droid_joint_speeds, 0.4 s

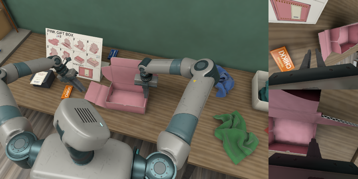R joints 102 24 -122 95 100 -63 67, 626 -126 868, 0 0 -100, -4 -100 0, 0. L joints 91 50 -115 83 126 -56 11, 641 291 838, -4 -49 -87, -8 -87 49, 20. Torso joints 696. Base. Camera -182 -219 1972, 60 12 -79, 16 -99 -3

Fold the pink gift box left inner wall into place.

[0.00, 0.00, 0.00, 0.00, 0.00, 0.00, 0.00, 1.00, -0.01, -0.01, 0.01, 0.00, 0.00, 0.00, 0.02, 0.84, 0.000, 0.000, 0.000, 0.000]
